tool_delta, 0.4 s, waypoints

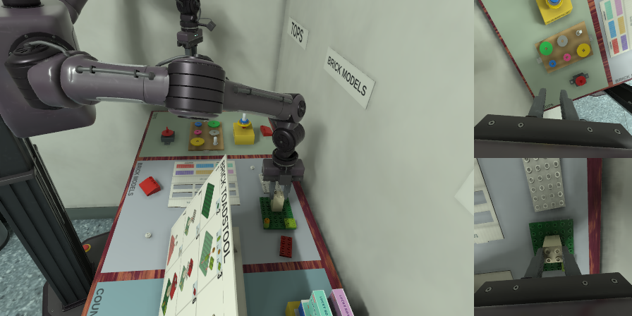R 149 577 603, 1 100 0, 100 -1 3, 30. L -164 353 1094, 0 100 0, -39 0 -92, 25. Base. Camera 642, 2 59 80, 100 -4 0

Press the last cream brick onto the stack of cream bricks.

R500499506501500500470 L501499501500500500500 B500500500
